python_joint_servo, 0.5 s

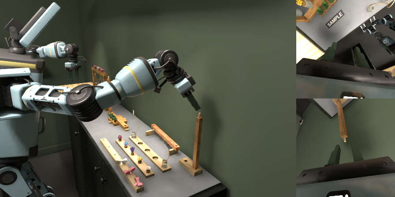R joints 100 60 -58 60 62 -83 18, 594 -620 313, 53 -22 -82, 40 92 1, 32. L joints 135 75 -109 122 -75 97 -3, 348 362 235, -1 -1 -100, -76 -65 2, 51. Torso joints 502. Base. Camera 45 -1235 602, 46 83 -31, 87 -49 1
right.servo_j([1.750, 1.045, -1.013, 1.049, 1.090, -1.448, 0.311])
right.gripper.move(0.032)
left.servo_j([2.357, 1.302, -1.911, 2.125, -1.304, 1.684, -0.055])
left.gripper.move(0.051)
torso.move(0.502)
base.move(0.000, 0.000, 0.000)

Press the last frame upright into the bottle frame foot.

right.servo_j([1.721, 1.024, -1.015, 0.998, 1.079, -1.397, 0.301])
